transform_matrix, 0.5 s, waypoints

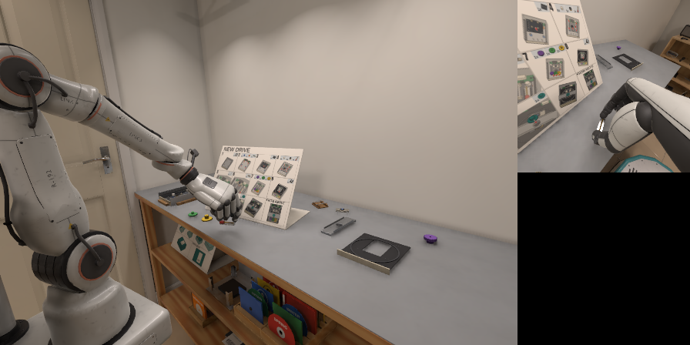R 514 -27 59, 35 13 -93, 24 -97 -4, 18, tips 21 38 177, 22 92 178, 9 63 90, -14 59 80, -31 59 73. Base. Camera -138 -609 419, 81 54 -23, 54 -84 -7
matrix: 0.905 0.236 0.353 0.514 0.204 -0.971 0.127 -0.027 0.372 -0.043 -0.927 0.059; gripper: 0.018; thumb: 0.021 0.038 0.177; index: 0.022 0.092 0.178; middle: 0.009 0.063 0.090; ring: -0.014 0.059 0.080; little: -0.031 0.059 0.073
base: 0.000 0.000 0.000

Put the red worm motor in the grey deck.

matrix: 0.827 0.468 0.311 0.565 0.419 -0.883 0.213 0.077 0.374 -0.046 -0.926 0.109; gripper: 0.003; thumb: 0.022 0.050 0.174; index: 0.023 0.080 0.175; middle: 0.009 0.064 0.089; ring: -0.015 0.061 0.080; little: -0.030 0.059 0.073
